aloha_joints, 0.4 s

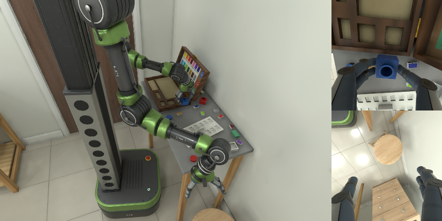R joints 31 3 85 -22 -108 -31, 399 -466 888, 20 -16 -97, 98 2 20, 126, tips 0 -75 146, 12 74 147, -12 74 147. L joints -23 -14 99 -29 -57 -132, 404 132 873, -3 2 -100, 96 27 -3, 38, tips 0 27 145, 12 -28 146, -12 -28 146. Torso joints 795. Base. Camera 192 -831 1700, 7 73 -68, 100 -8 2
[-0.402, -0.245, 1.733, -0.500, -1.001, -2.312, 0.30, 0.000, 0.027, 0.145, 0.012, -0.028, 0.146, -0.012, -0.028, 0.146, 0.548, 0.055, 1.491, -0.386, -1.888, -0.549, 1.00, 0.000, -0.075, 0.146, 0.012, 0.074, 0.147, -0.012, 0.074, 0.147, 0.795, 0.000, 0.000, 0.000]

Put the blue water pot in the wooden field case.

[-0.203, -0.273, 1.760, -0.392, -0.972, -2.563, 0.19, 0.000, 0.009, 0.139, 0.012, -0.012, 0.142, -0.012, -0.013, 0.142, 0.547, 0.057, 1.488, -0.386, -1.888, -0.548, 1.00, 0.000, -0.075, 0.146, 0.012, 0.074, 0.147, -0.012, 0.074, 0.147, 0.795, 0.000, 0.000, 0.000]
